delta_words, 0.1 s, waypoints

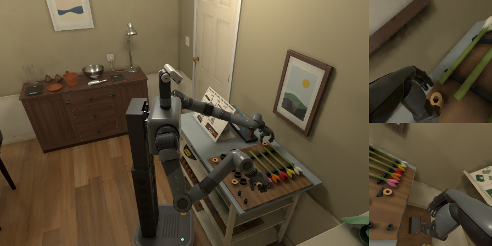R 376 974 841, -2 100 0, 100 2 -2, 25, tips 17 26 123, 25 67 125, 6 68 125, -13 40 67. L 612 1127 1427, 0 100 0, -99 0 -13, 48, tips 17 -15 123, 27 -79 125, 6 -80 125, -13 -41 67. Base. Camera 1186, 0 56 83, 100 0 0

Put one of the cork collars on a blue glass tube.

R right 0 tipnear 1 cw 1t500500500i500500500m500502500r500500498 L down 27 tipleft 1 close 1t500500500i500500500m500500499r500500499 B501500500
